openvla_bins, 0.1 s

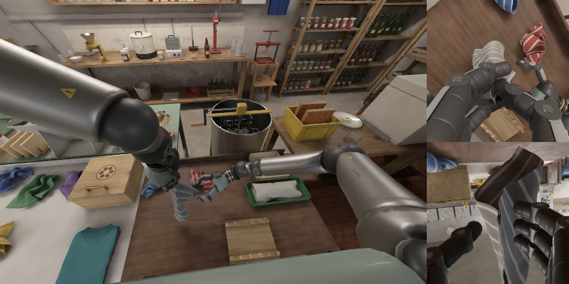R -74 225 658, -91 41 -5, 35 68 -64, 36, tips 0 -28 145, 23 26 146, 0 26 147, -23 26 147. L -145 122 474, -11 51 85, 56 -68 48, 0, tips 0 4 144, 23 6 144, 0 -9 150, -23 4 144. Base. Camera 775, 0 -69 -73

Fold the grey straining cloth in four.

128 128 128 128 128 128 72 128 128 128 128 128 128 128 128 128 128 128 128 128 128 128 128 128 128 0 128 128 128 128 128 128 128 128 128 128 128 128 128 128 128
